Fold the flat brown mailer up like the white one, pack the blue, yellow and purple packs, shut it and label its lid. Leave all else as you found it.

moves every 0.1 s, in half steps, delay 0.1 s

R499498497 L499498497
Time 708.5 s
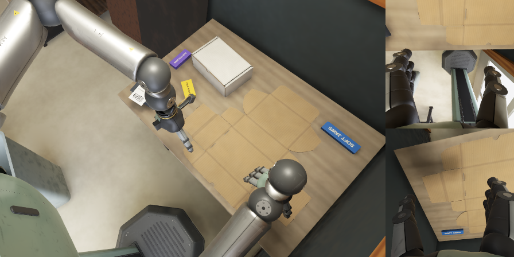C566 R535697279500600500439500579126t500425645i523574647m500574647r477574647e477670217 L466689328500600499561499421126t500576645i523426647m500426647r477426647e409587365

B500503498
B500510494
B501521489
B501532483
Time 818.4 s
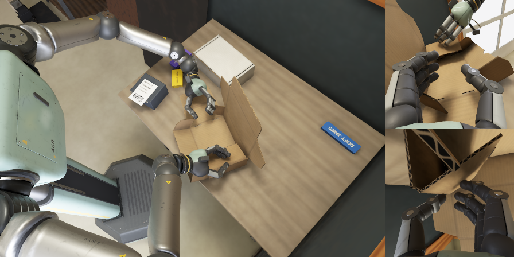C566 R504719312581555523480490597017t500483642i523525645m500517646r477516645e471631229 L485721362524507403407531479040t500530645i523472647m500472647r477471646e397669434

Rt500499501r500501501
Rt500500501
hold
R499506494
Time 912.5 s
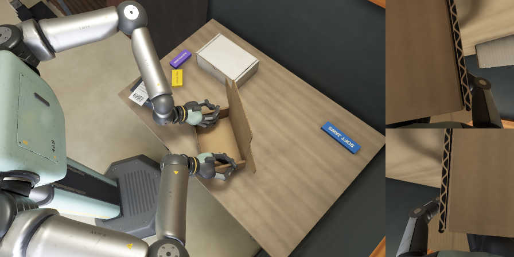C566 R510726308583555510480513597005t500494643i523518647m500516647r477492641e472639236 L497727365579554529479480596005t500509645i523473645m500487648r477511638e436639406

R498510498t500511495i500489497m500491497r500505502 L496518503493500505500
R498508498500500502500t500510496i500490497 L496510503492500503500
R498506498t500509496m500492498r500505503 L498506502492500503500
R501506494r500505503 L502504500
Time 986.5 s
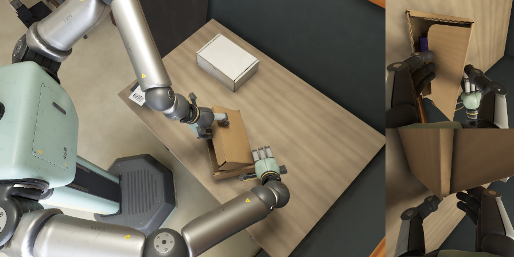C566 R541729317504573568473435571024t500478645i523521647m500520647r477520647e468643241 L498707338548587509585451517055t500537645i523464646m500465647r477464647e442596385

L484538498498500508500r500500499
L486532498496500514500i500501500r500501500e514536512
L490522500498500512500r500501500
Lt500494500i500503500m500504500r500503500
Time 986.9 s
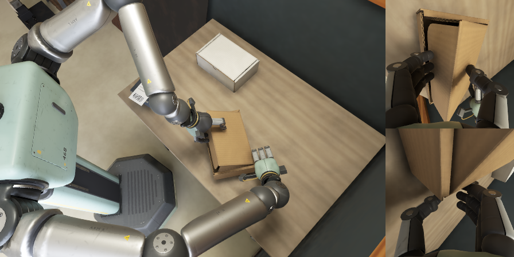C566 R540729317504573568473435571024t500478645i523521647m500520647r477520647e468643241 L495713337542590508589457517058t500539645i523463646m500463647r477462647e445601386

hold
hold
L492506500498500508500t500497500i500501500m500501500r500502500
L486512498496500516500t500501500i500499500m500499500r500499500
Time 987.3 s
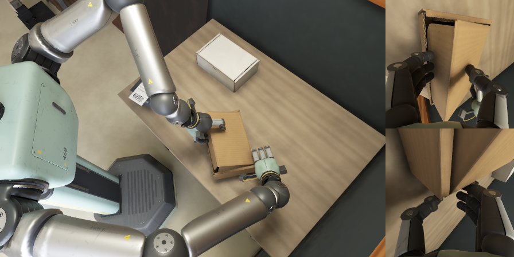C566 R541729317504573569473435571024t500478645i523521647m500520647r477520647e468643241 L494714337540591508590459517057t500538645i523464647m500464647r477463647e445601386

L482516498496500520500
L476518496496502520500t500502500i500498500m500497500r500497500
L476520496496500518500i500498500r500497500
L476520496496500514500t500499500i500497500m500497500r500497500
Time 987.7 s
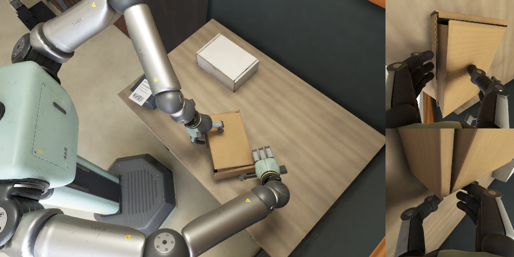C566 R541729317504573568473435571024t500478645i523521647m500520647r477520647e468643241 L490718336528596505594472518063t500543645i523463647m500462647r477462647e446604388

L478520496498500510500t500502500i500494500m500495500r500495500
L482520498498500508500t500506500i500491500m500492500r500492500
L488518498t500511500i500489500m500489500r500489500
L492516500t500514499i500488500m500488500r500488500
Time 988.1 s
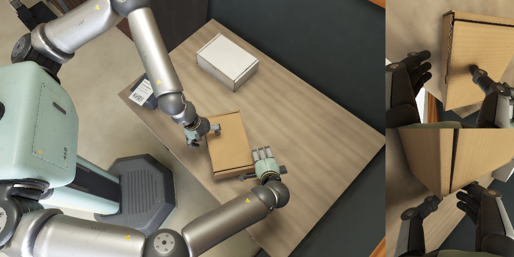C566 R541729317504573568473435571024t500478645i523521647m500520647r477520647e468643241 L487722336522597504596477518076t500548645i523455647m500455647r477454647e447607388

L496512500t500515499i500490500m500490500r500490500
L498508500t500513499
Lt500510499
L500504502t500506499
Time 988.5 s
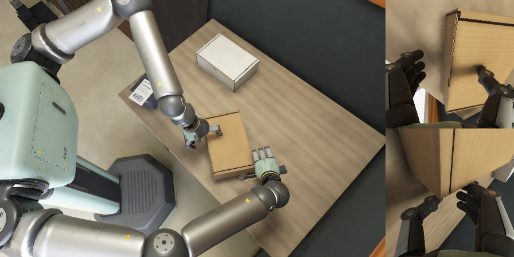C566 R540729317504573569473435571024t500478645i523521647m500520647r477520647e468643241 L486724335523597504596477518099t500562644i523445647m500445647r477445647e447608388

L500502502t500502499
hold
R500496500t500498500i500501500m500502500r500502500 L498494502t500495501i500501500m500501500r500501500
R510484494t500495500i500504500m500505500r500505500 L496470502t500489502i500505500m500504500r500504500
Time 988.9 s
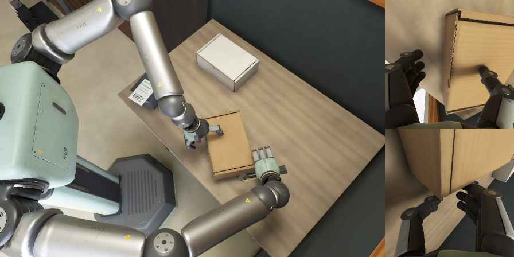C566 R541729317504573569473435571024t500478645i523521647m500520647r477520647e468643241 L486724335523597504596477518100t500563643i523445647m500445647r477445647e447608388

R522466488t500494500i500506500m500507500r500506500 L492444500t500485502i500508500m500507500r500508500
R520436480t500495500m500505500r500505500 L486420500t500486501i500511500m500510500r500510500e476448510
R510410474 L482408506t500490500i500512500m500511500r500511500e468440516
R494394474502498502500 L478400524498496498500t500493500i500512500m500511500r500511500e460442536
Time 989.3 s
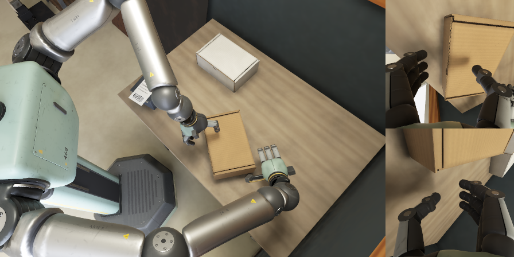C566 R545716313504573569473435571036t500473645i523526647m500526647r477526647e468636240 L485708336522597504596477518077t500549645i523456647m500454647r477454647e442597391

R472400484506496506500 L474402546498492498500t500495500i500505500m500510500r500510500e452446556
R434432512512492510500 L474404562498492498500t500494500i500505500m500505500r500505500e442450566
R396472537518486514500 L473408570498490498500t500492500i500503500m500504500r500504500e437456570
R380494549522484516500 L474416566496490498500t500501500i500501500m500501500r500501500e436464564
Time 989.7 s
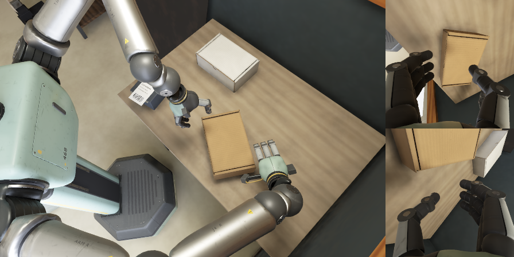C566 R532702314495567574474427563037t500472645i523527647m500526647r477526647e464629228 L479687348524597504594476525063t500543645i523463647m500463647r477462647e429586405

R376498551524484516500 L478424558498492498500t500495499i500505499m500506499r500506499
R376502553522484516500 L482442544500494498500t500499500i500501500m500501500r500501500
R376500553522484516500e488538472 L486460530500494498500t500495500
R378500551522484516500e490534480 L492480514t500495500i500502500m500501500r500501500
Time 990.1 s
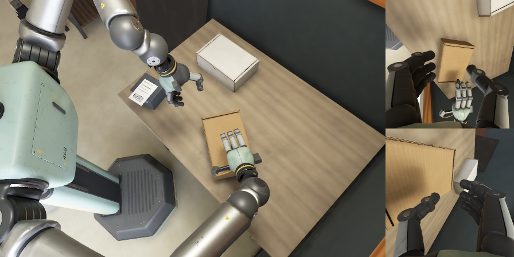C566 R505701326479552583476415547037t500472645i523527647m500526647r477526647e461636218 L476674358526597504592474530058t500541645i523465647m500465647r477465647e418581415

R376500551524484516500 Lt500487498i500506499m500506499r500506499
R378500549522484516500 L498500500t500498500i500499500m500499500r500499500
R378502551522484516500 L498500500i500498500m500498500r500498500
R378502553522484516500
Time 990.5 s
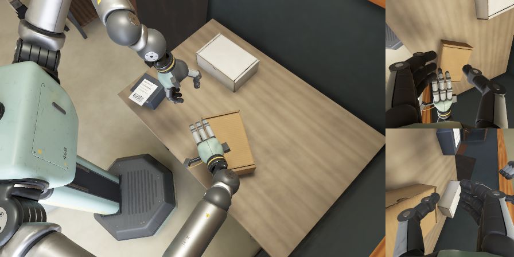C566 R478701337464534587482406530037t500472645i523527647m500526647r477526647e459645215 L476673359526597504592474530051t500535645i523466646m500466647r477466647e417580415

R376500553522484516500e498554514
R376500553522484516500e500554522
R378502551522486516500e500558530
R382508551522486516500e498564536
